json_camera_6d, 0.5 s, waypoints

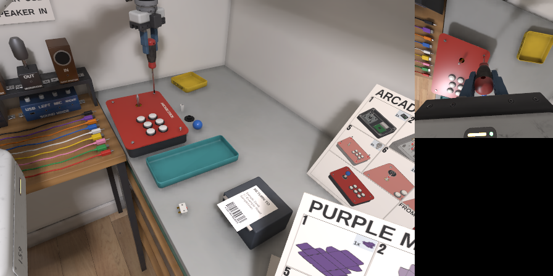R -192 -303 871, -6 77 64, 57 -50 65, 31. Base. Camera 554, 6 -77 -63
{"arm": {"position": [-0.192, -0.303, 0.871], "rotation": [-0.819, -0.401, 0.411, 0.572, -0.500, 0.651], "gripper": 0.031}, "base": [0.000, 0.000, 0.000]}

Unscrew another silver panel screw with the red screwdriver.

{"arm": {"position": [-0.193, -0.300, 0.872], "rotation": [-0.941, 0.175, -0.290, -0.334, -0.621, 0.709], "gripper": 0.022}, "base": [0.000, 0.000, 0.000]}
